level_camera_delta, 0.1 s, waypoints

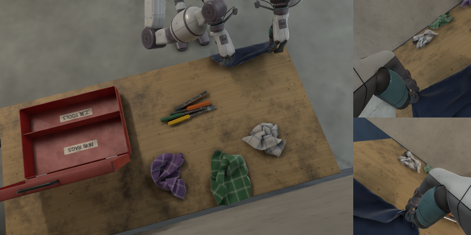R 188 1139 626, 3 99 -16, 30 -17 -94, 0, tips 21 42 153, 30 59 154, 6 57 153. L 422 1133 688, 3 98 -17, -19 18 96, 0, tips 22 -45 153, 31 -61 154, 8 -58 153. Base. Camera 2020, -3 96 29, 100 4 0

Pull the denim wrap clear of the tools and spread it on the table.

R500500500t504531488i498480491m501493496 L500500500500500501501t504467486i497521490m499507496 B499500500
